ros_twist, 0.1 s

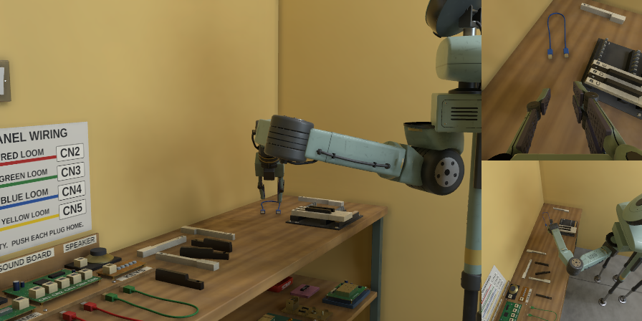R 671 -304 100, 8 -56 -83, -99 -14 0, 39. Base. Camera 315 1402 440, 25 -96 -14, -97 -26 0

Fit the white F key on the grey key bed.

twist: {linear: {x: 0.113, y: 0.103, z: -0.005}, angular: {x: 0.44, y: -0.03, z: -1.44}}
gripper: {position: 0.039}
cmd_vel: {linear: {x: 0.000, y: 0.000}, angular: {z: 0.00}}
